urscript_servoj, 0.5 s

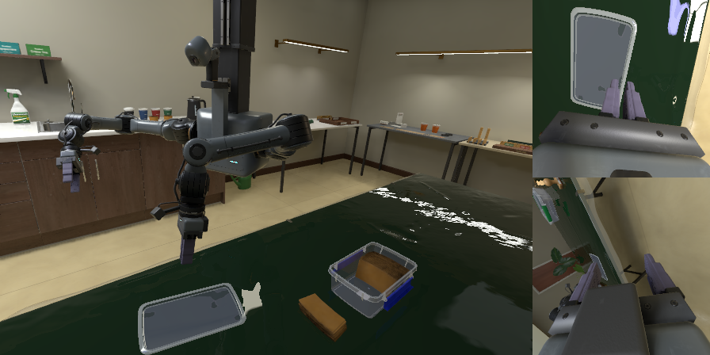R joints 67 86 -56 106 -57 23 162, 514 -384 184, 47 56 -68, -48 -49 -73, 76. L joints 116 32 -119 88 -69 13 -74, 598 218 130, 20 -1 -98, -63 -76 -13, 12. Torso joints 273. Base. Camera 1098 658 606, -86 -37 -34, -42 91 6
servoj([1.1612, 1.5009, -0.9839, 1.8545, -0.9968, 0.3957, 2.8298]) # right
rq_move(48) # right
servoj([2.0233, 0.5529, -2.0685, 1.5410, -1.2040, 0.2244, -1.2970]) # left
rq_move(221) # left
set_torso([0.273])
set_base([0.000, 0.000, 0.0000])

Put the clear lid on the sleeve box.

servoj([1.9437, 0.4933, -2.0940, 1.4262, -1.2061, 0.2887, -1.3486]) # left
rq_move(162) # left
set_base([0.000, 0.000, -0.0002])
